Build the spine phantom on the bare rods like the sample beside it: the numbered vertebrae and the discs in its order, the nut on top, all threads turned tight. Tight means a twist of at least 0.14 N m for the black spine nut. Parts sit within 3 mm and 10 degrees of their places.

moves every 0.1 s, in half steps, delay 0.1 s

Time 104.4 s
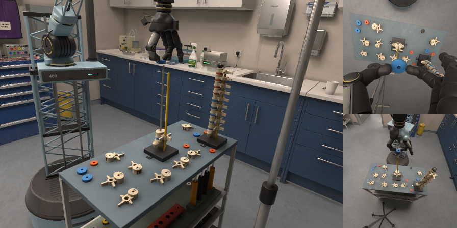C522 R490536481499600503556498583030t500470658i530600673m500523661r470600674e400435542

hold
hold
hold
hold
R500500500i500500501m500494497
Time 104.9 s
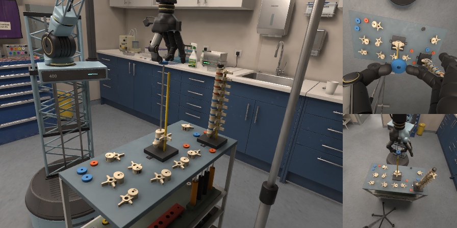C522 R491536481499600503556498583030t500470658i530601673m500523660r470600674e402435543

hold
R500504500
R500508500
R500510500
R500510500
R498510499
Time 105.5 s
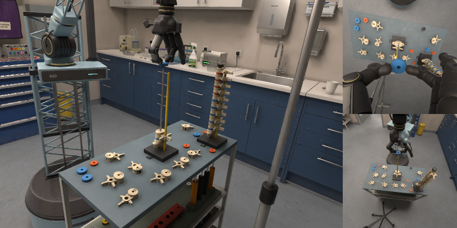C522 R492538481499600503556498583030t500470658i530600674m500523660r470600674e402436542

R498510499
R498510499
R500508500
R500506500
hold
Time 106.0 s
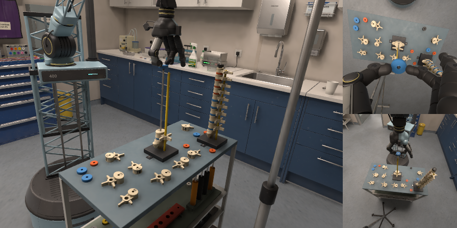C522 R492541481499600503556498583030t500470658i530600674m500523660r470600674e403436542

hold
hold
R498512499501500498500
R498524499499500497500
R497532501496500492500
R497534503491500489500
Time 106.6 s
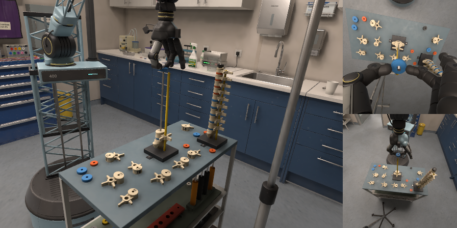C522 R492545481501600502556498583030t500470658i530600674m500523660r470600674e402436542

R497530501490500484500
R497528501488500484500
R497526501488502484500
R497526501488502484500
R497526501488500484500
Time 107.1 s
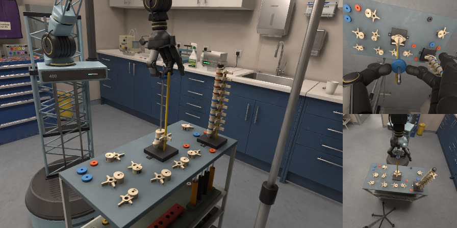C522 R491552481515599492557498582030t500470658i530600674m500523660r470600674e397432545

R497526501488500484500
R497526501488500484500
R497526501491500482500
R497528501490500484500
R497528501488500484500
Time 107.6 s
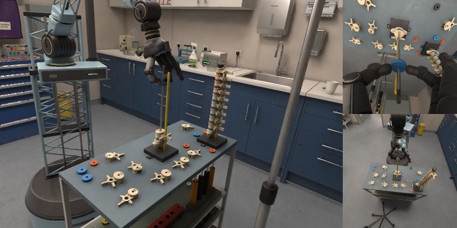C522 R491560481529594483556498583030t500470658i530600674m500523660r470600674e394430547

R497532501488500484500
R497538501490500484500
R498560499
R500582500497500497500
R500596500
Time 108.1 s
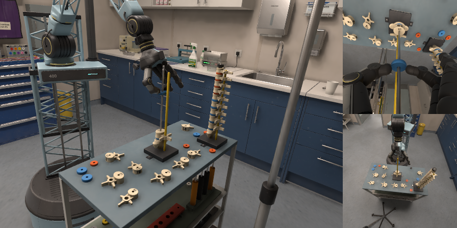C522 R491573481537590477556498583030t500470658i530600674m500523660r470600674e396432544

R500596500
R498594499
R498594499
R499590502
R499580502
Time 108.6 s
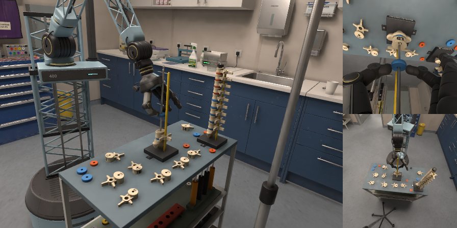C522 R491597481537590476556498583030t500470658i530600674m500523660r470600674e408443535

R500566500
R500552500
R498536499
R497522501
hold
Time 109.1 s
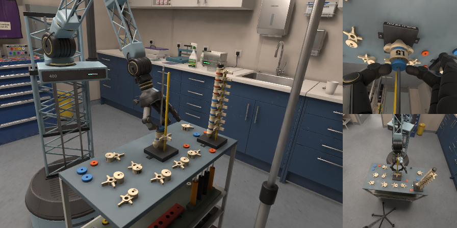C522 R491610481537590476556499583030t500470658i530600674m500523660r470600674e415450530

R500502500
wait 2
R500500500t500502499m500497499
Rt500501500m500499500
R500502500t500499500m500501500
hold
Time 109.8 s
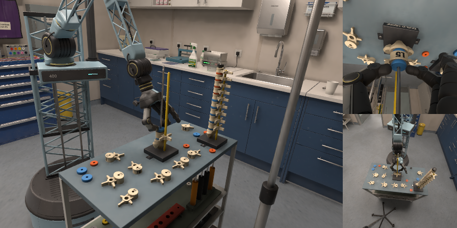C522 R492610481537590476556499583030t500470658i530600674m500523660r470600674e415450530

R497502501t500498500m500502500
R495498503t500496500i500510494m500506500r500510494
R490494505t500494500i500516490m500509500r500516490
R484488512t500491505i500516489m500511502r500516489
R471480526t500492508i500514489m500510506r500514489
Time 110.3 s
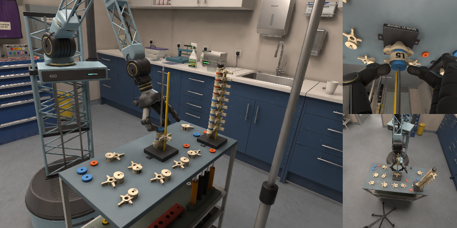C522 R490610481538590476556498583042t500465658i530612667m500530660r470611667e414449530

R461476544502500501500t500495506i500510492r500510492
R466482573503500503500t500499501
R481498597504500506500m500501501r500504497
R508516606504500508500i500501499
R526526603507500511500
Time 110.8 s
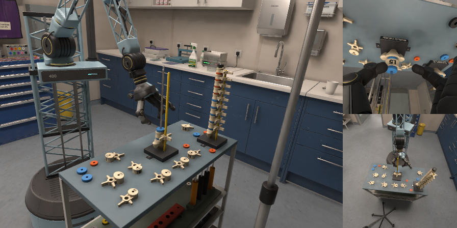C522 R484607499536591478556498583056t500460664i530624658m500539666r470624657e414443543

R542530598513500519500t500499500e562522575
R556532594518500529500e570536569
R576534592523500533500e578552557
R584534584523500533500
R590530573522500530500
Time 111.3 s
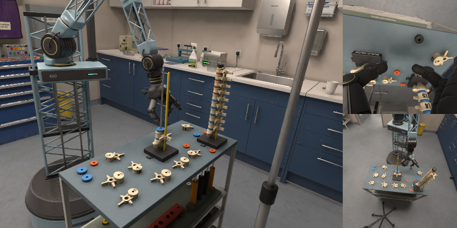C522 R497615523516598492557498582056t500459664i530624657m500539666r470625657e432453559

R590524560521500528500
R578518544515484519500
R557512527507464511500
R539508517502444501500e519528487
R531504514501432498500
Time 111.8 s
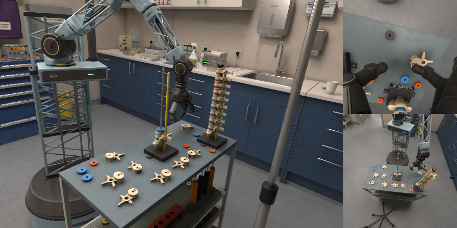C522 R516620535498600503543498590056t500459664i530624657m500539666r470625657e444467559

R528506511501426496500
R528506511501426496500
R525506512501426496500
R522508516499424497500
R518510516499424497500e506516483
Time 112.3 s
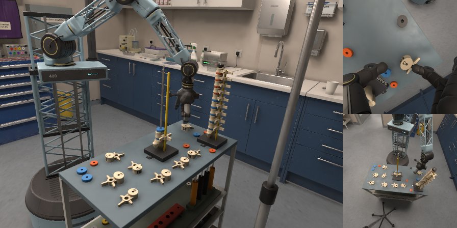C522 R524622539497600502478497598056t500459664i530624657m500539666r470625657e445472552

R513512517501426498500e506516483
R509514518503426499500e502516480
R505516516503428499500
R501514515501436498500
R500510513501448498500
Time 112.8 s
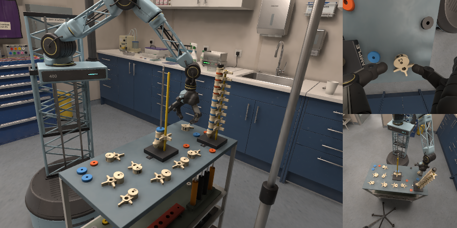C522 R526625543497600501422497563056t500459664i530624657m500539666r470625657e446476547

R499508508500462500500
R499506504500474500500
R499504502500488500500
hold
R500500500500500500500
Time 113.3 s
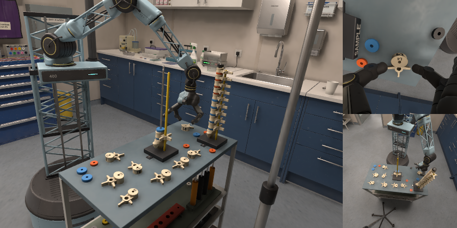C522 R526627544497600500409497541056t500459664i530624657m500539666r470625657e446478545

hold
hold
R498508499
R498522499
R500538500
R500544500
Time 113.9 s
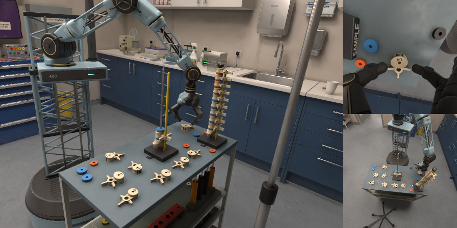C522 R526630544497600500409497541056t500459664i530624657m500539666r470625657e448480545

R500540500
R500526500
R500514500
hold
hold
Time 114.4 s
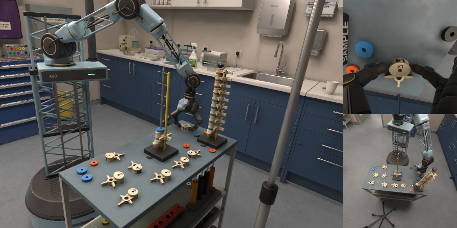C522 R526638544496600500409497541056t500459664i530624657m500539666r470625657e450485544

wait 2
Rt500501499m500499499
Rt500504494m500496494
Rt500508494m500493494
Rt500509495m500496495
Rm500496499
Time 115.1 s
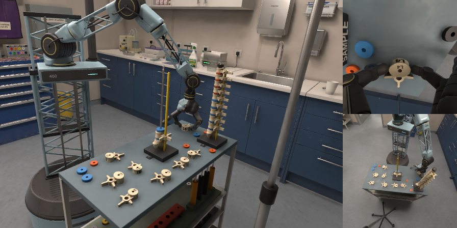C522 R527637544497600500409497541046t500465659i530624657m500534661r470625657e450484544

Rt500496504i500499501m500498500r500499501
Rt500497505i500494505m500494499r500494505
Rt500499504i500493506m500492498r500493506
Rt500503501i500492506m500495498r500492506
R500498500t500506494i500492506m500493497r500492506
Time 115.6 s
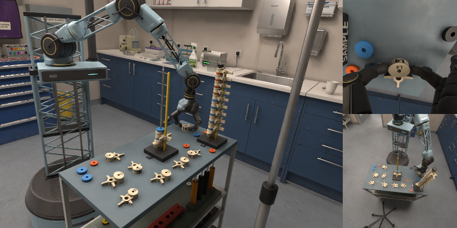C522 R527637544497600500409497541046t500463663i530618663m500531661r470618662e450484544

R500494500i500492506r500492506
R500484500i500492505r500492505
R498472499i500492505r500492505
R498462499i500492505r500492505
R500458500i500492505r500492505e486472506
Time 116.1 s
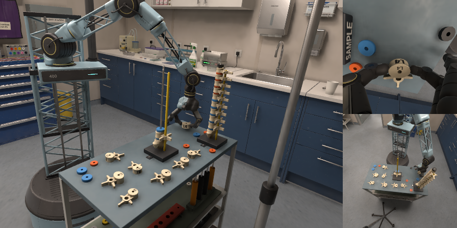C522 R526633544497600500409497541045t500464658i530606671m500532660r470606671e448481544

R500462500i500492504r500492505e489476507
R497476501e492484504
R498488499i500495502r500496502e496492501
hold
R500498500
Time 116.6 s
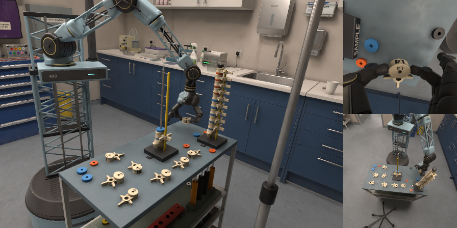C522 R526627544497600500409497541045t500464658i530596675m500532660r470597676e446477545

Ri500498501r500499500
hold
R500490500r500498500
R498474499
R496446492500502500500
R492420485500504500500
R487398475500512500500
